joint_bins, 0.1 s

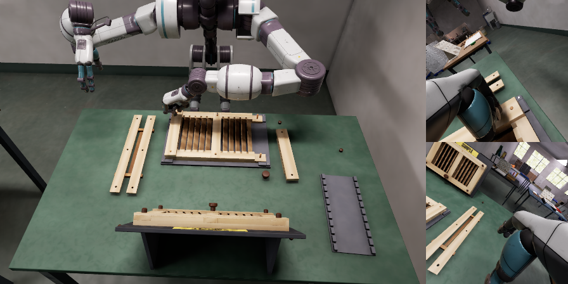R joints 32 70 37 134 77 -100 30, 501 -459 279, 0 0 -100, 100 0 0, 119, tips 21 -14 152, 30 130 154, 6 130 155. L joints 116 30 -93 123 82 -50 4, 493 -141 69, -3 -2 -100, 0 100 -2, 0, tips 30 -55 100, 26 -59 154, 8 -54 93. Torso joints 377. Base. Camera 1493 80 1055, -64 -3 -76, -4 100 0

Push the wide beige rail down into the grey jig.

128 128 128 128 128 128 128 255 128 128 128 128 128 128 128 128 128 127 128 128 128 127 128 128 0 128 128 128 128 128 128 128 128 128 128 128 128 128
